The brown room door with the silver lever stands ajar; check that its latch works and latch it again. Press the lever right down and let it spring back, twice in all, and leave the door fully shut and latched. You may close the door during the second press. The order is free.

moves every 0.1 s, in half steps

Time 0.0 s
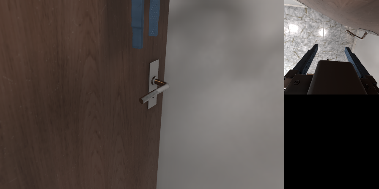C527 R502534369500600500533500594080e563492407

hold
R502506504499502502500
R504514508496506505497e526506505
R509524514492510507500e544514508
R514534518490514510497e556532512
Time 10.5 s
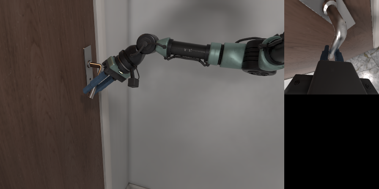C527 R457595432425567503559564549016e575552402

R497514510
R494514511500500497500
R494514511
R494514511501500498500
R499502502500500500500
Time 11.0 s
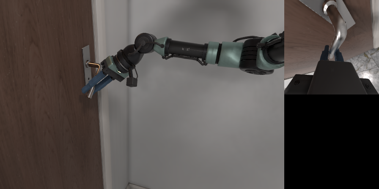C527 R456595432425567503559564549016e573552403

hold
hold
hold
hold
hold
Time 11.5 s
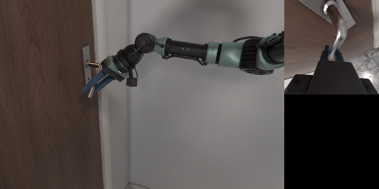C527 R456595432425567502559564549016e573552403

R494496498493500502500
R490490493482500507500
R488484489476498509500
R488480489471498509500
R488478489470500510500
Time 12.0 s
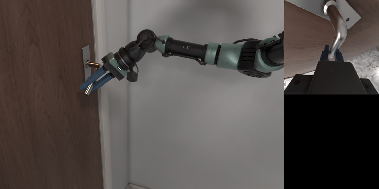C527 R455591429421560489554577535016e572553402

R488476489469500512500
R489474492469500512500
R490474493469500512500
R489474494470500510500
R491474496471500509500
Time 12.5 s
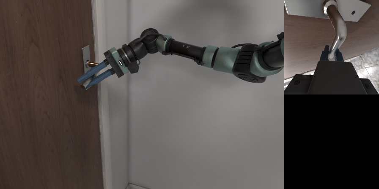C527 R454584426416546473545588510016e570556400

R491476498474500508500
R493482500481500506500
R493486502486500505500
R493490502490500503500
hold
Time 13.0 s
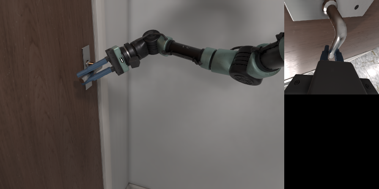C527 R454581425413538467541591497016e568557400

hold
hold
R496500502
R500500500
R503500500
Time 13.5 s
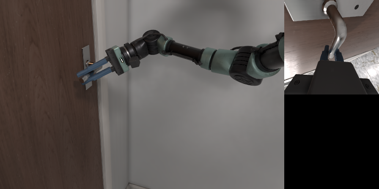C527 R454581425413538467541591497016e568557400

R506500499
hold
hold
R502498501500500500529
R500498503500500500540
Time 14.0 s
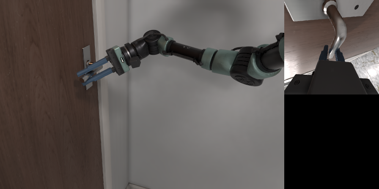C527 R454580425413537467541591496027e569557399

R506496505501500498540
R517492507501498498536
R539482514
R559474521500500500517
R571468528
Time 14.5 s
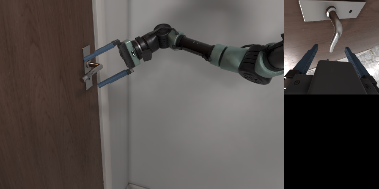C527 R464576429414538467542591497080e574556400

R577466530
R571470528
R561474522
R545480516
R529486511
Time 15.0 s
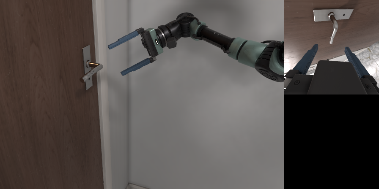C527 R481569436414538467541591497080e584554400

R514494505
hold
hold
R500500500
hold
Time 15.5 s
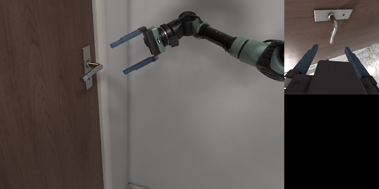C527 R482568436414538467541591497080e585553400

hold
hold
hold
hold
hold
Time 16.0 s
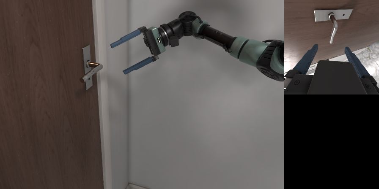C527 R482568436414538467541591497080e585553400

hold
hold
hold
hold
hold
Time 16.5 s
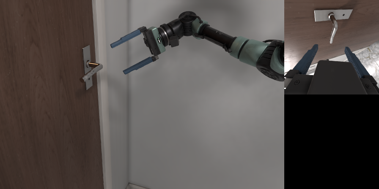C527 R482568436414538467541591497080e585553400

done
